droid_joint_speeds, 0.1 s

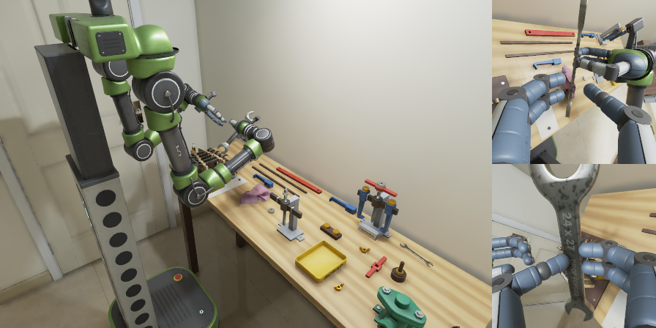R joints 1 3 109 98 -92 78, 509 -5 1111, 32 84 -44, 48 -54 -69, 12, tips 0 -14 129, 12 14 130, -12 15 130. L joints 8 -1 130 90 -97 94, 462 59 1155, 40 -71 -58, -40 -71 58, 22, tips 0 21 145, 12 -19 147, -12 -19 146. Torso joints 694. Base. Camera -229 -1063 1679, 51 70 -50, 80 -60 -2

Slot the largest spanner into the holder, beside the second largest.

[0.00, 0.00, 0.00, 0.00, 0.00, 0.00, 1.00, 0.000, 0.000, 0.000, 0.000, 0.000, 0.000, 0.000, 0.000, 0.000, -0.11, -0.08, -0.08, -0.09, 0.09, -0.16, 0.82, 0.000, 0.000, 0.000, 0.000, 0.000, 0.000, 0.000, 0.000, 0.000, 0.000, 0.000, 0.000, 0.00]
